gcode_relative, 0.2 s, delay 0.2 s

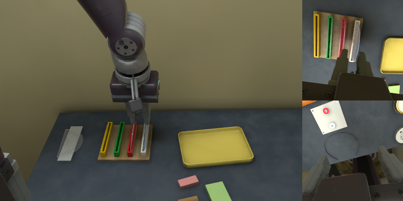R 413 32 256, 0 0 -100, 0 -100 0, 94. L 459 440 97, -3 16 -99, 100 8 -1, 20. Camera 617 -87 552, -19 78 -60, 98 19 -7

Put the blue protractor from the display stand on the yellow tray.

G4 P0
